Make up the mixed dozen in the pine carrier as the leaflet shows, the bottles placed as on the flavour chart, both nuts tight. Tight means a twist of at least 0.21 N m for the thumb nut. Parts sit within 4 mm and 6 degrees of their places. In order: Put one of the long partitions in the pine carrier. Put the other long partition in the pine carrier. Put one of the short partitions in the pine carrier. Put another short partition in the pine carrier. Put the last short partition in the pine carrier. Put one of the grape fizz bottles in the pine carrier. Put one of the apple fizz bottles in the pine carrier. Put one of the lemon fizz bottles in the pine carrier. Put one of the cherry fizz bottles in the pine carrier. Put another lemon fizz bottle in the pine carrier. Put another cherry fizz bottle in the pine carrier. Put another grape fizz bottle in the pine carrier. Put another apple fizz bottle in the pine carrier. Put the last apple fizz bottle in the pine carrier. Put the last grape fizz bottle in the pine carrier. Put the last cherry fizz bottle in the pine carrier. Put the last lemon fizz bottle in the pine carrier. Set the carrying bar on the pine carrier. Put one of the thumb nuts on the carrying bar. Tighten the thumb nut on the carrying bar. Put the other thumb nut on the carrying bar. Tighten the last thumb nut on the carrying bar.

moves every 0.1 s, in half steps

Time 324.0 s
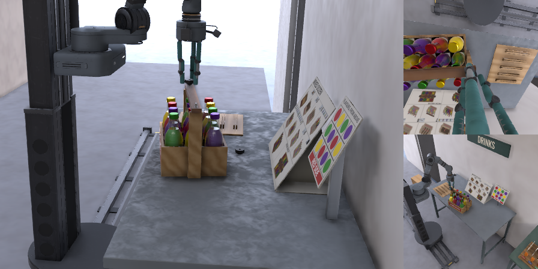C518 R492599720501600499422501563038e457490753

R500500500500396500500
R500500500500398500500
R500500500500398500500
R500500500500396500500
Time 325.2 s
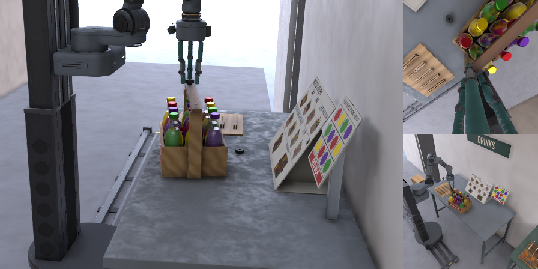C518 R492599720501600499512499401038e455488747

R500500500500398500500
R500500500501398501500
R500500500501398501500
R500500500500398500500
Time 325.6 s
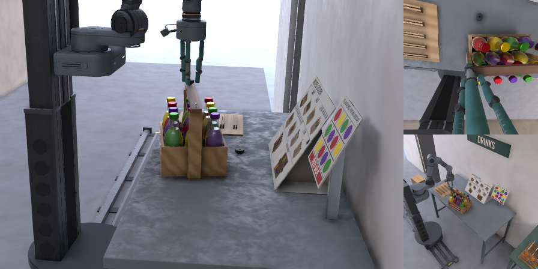C518 R492599720500600499579499439038e453488744

R500500500500398500500
R500500500500400500500
R500500500500414500500
R500500500500432500500
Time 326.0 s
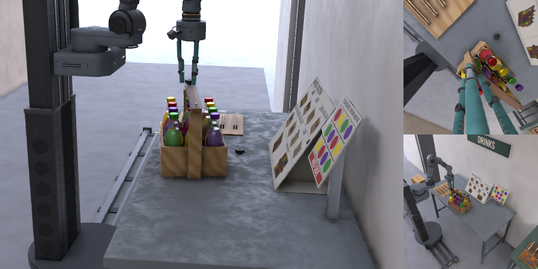C518 R492599720501600499600499498038e452487741

R500500500500458500500
hold
hold
R500500500500500500488
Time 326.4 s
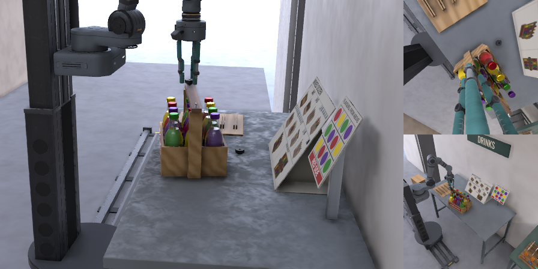C518 R492599720501600499599499517038e451487740

hold
hold
hold
hold
hold
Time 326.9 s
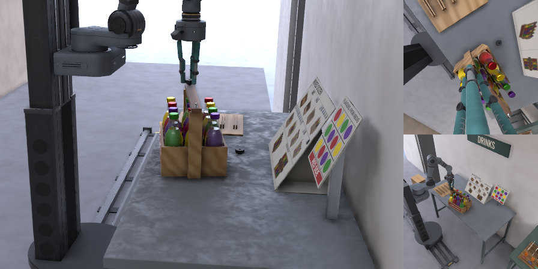C518 R492599720501600499599500517030e451487740

R500498500500502500494
R500498500500522500500
R500498500501548499500
R501500501501572499500e509500514
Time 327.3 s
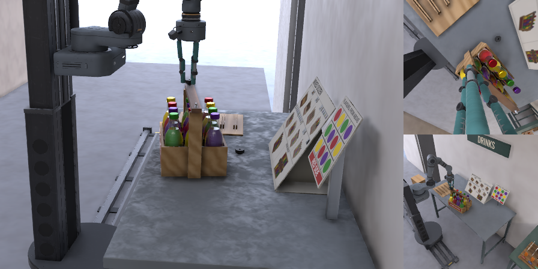C518 R492599720501600499600499505030e451487741

R501500501500588500500
R501500501500596500500
R501500501501600499500
R501500501501602499500
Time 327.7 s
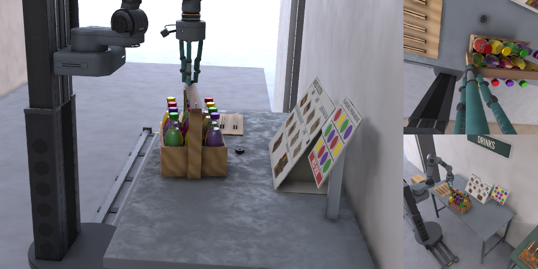C518 R492599720501600499574499433029e453488744

R501500501500602500500
R501500501501602499500
R503500500501602499500
R503500500500602500500
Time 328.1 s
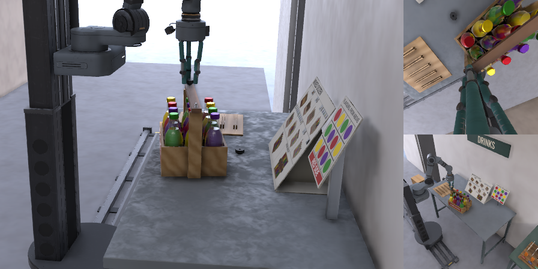C518 R492599720500600499515499401030e455488747

R503500500499602499500
R503500500499602499500
R503500500500602500500
R503500500499602499500
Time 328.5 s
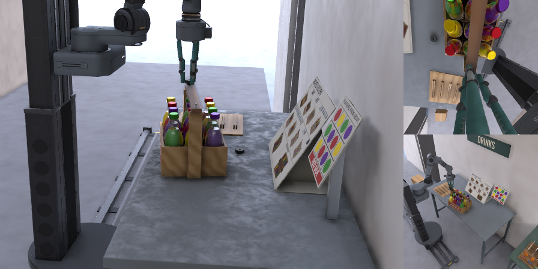C518 R492599720500600499441500420029e456489749

R503500500499602499500
R503500500499602499500
R503500500499602499500
R503500500499602499500
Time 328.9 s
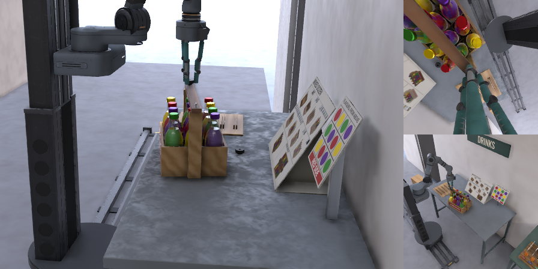C518 R492599720500600499400500495029e457489751

R503500500499600499500
R501500499499602499500
R501500499499602499500
R501500499499602499500
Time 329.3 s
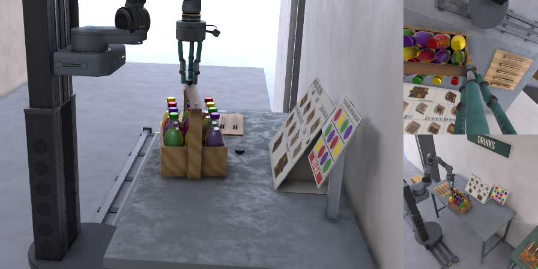C518 R492599720500600500425500567029e457490752

R501500499500602500500
R501500499500600500500
R501500499499598499500
R501500499500586500500
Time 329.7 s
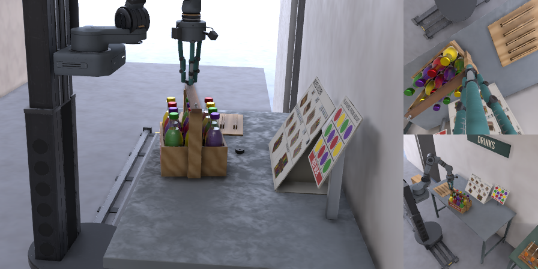C518 R492599720501600500493500600029e458491754

R500500500500570500500
R500500500500542500500
R500500500500514500500
hold
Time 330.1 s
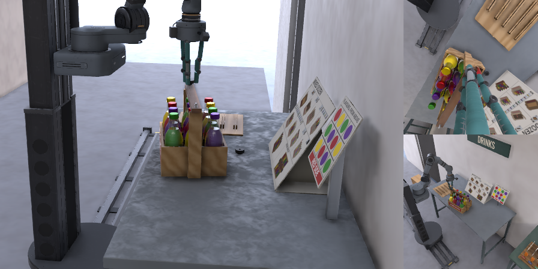C518 R492599720501600500527500596029e458491754

R500500500500500500500
R500500500500500500514
R500500500500500500508
hold
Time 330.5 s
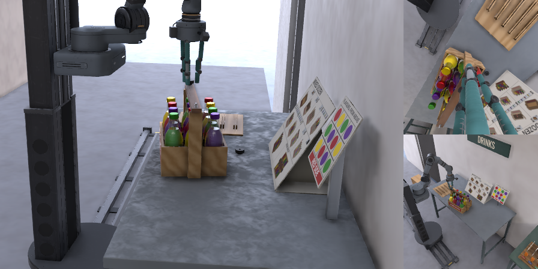C518 R492599720501600500527500596037e458491754

hold
R500500500500498500500
R501500501500478500500
R500500500500454500500
